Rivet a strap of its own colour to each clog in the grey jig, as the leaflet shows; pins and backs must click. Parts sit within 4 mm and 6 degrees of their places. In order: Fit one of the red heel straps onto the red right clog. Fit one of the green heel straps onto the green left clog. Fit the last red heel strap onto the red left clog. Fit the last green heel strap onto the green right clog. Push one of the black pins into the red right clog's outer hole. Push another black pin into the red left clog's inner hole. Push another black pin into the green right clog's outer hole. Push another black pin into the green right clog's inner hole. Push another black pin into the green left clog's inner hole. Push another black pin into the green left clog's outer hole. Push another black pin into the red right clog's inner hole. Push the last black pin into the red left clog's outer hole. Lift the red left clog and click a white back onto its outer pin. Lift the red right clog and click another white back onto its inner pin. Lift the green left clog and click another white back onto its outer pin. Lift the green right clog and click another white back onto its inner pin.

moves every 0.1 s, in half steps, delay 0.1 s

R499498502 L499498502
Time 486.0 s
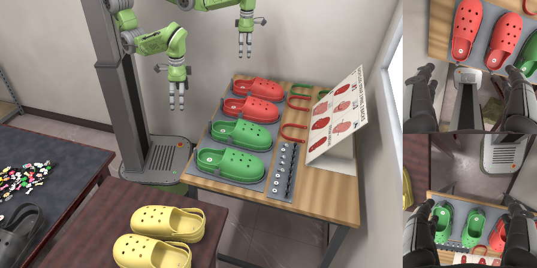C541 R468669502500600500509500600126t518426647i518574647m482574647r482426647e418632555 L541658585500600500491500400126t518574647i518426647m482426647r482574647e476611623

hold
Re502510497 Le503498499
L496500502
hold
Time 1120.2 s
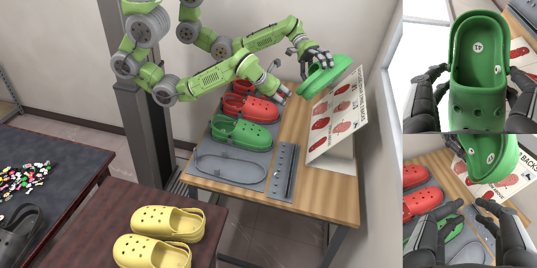C541 R564660480560574531560484421020t519482646i518518646m482519646r482481646e460650483 L603646500532537413485593534110t518577641i518451650m482460648r482567642e514651572

R509564457465444512500 L479508516535500504500
R510570455466444511500 L476512521546502504500
R510574455466444511500 L475516523556504502500m500560471
R510578455466444511500 L479516525562508501500i500568475
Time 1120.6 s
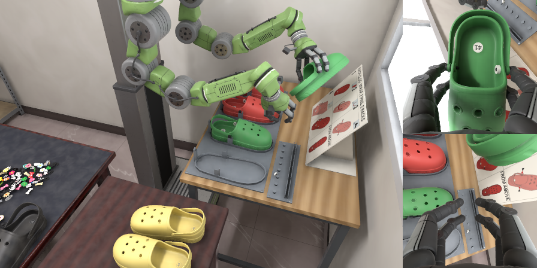C541 R566675471540586531587475458020t519482646i518518646m482518646r482483646e472648478 L600649504530560426483580558110t518576641i518451650m482460648r482567642e514647570

R508582454468442512500 L482518524564512500500
R502586453470442513500 L485518522564514500500r500417479
R494588455470442513500 L489520519565514499500t500434500
R482592455471442511500 L491520520565514499500
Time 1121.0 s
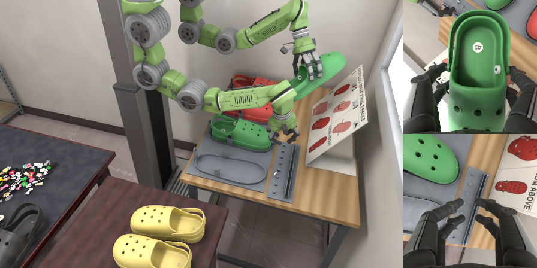C541 R567694460519595523598479505020t519482646i518518646m482518646r482483646e483649473 L596654510525587459489545589110t518576641i518450650m482460648r482567642e519639564

R474592457472446512500 L492522518565512499500m500560470
R469584461477456512500 L492524518564510498500
R472566472482466511500 L493526517565508496500
R478546483487478506500 L495528516565506496500
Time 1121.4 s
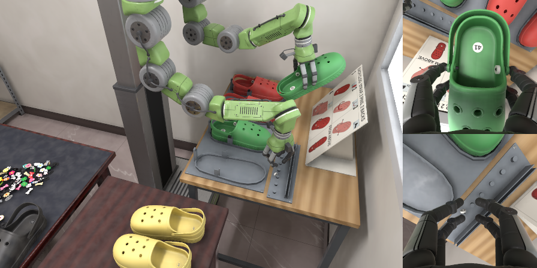C541 R561713451504599511590492542020t519482646i518518646m482518646r482483646e487654472 L595660515524597501497499600110t518576641i518450650m482460648r482566643e522632554

R486528492492490502500 L497530517565502496500
R494512499 L497532517565498496500i500569475m500561470
L497534517564494493500
R499498502500500500500 L499536518562492492500
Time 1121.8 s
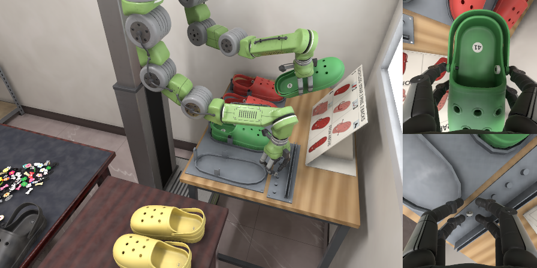C541 R559718449501600506587496549020t519482646i518518646m482518646r482483646e486656472 L595666520526585546497453588110t518576641i518450650m482459648r482566643e523631543

L499534518560490493500
L498530515552488493500
L498526511541490493500
L499518509526494494500
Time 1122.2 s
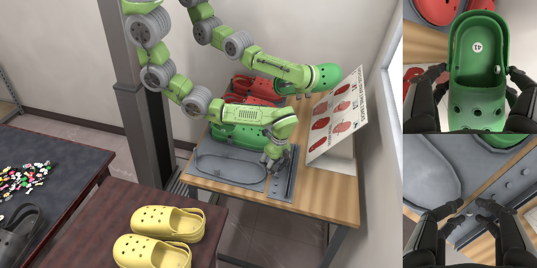C541 R559718449501600507587496549020t519482646i518518646m482518646r482483646e486656472 L595673524524557579488421561110t518576641i518450650m482459648r482566643e527630532

L498508508516496496500
R496498502 L496502507
Lt500435500
hold
